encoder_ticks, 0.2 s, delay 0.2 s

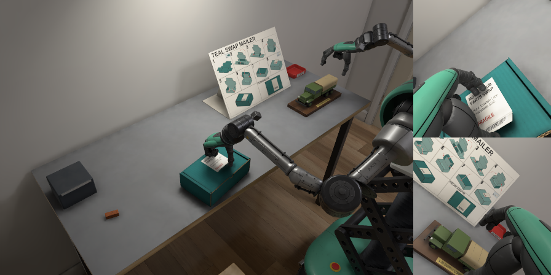R joints 56 45 -44 129 37 -93 53, 483 -123 220, 14 1 -99, 99 9 14, 81, tips 15 -1 125, 23 95 126, 6 95 126, -10 40 66, -21 39 60. L joints 3 62 13 95 61 -68 5, 477 510 93, -8 -3 -100, -99 -11 8, 72, tips 15 -2 124, 24 -89 125, 6 -89 125, -10 -40 66, -21 -40 59. Torso joints 260. Base. Camera -142 1095 919, 58 -49 -65, -64 -77 0
2683,2564,1545,3517,2465,991,2650,81,15,-1,125,23,95,126,6,95,126,-10,40,66,-21,39,60,2083,2757,2194,3127,2740,1273,2110,72,15,-2,124,24,-89,125,6,-89,125,-10,-40,66,-21,-40,59,260,0,0,2048

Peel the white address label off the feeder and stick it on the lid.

2684,2563,1544,3516,2465,991,2650,81,15,-1,125,23,95,126,6,95,126,-10,40,66,-21,39,59,2085,2751,2184,3121,2734,1284,2108,70,15,-4,124,24,-88,125,6,-89,125,-10,-40,65,-21,-40,59,260,0,0,2048
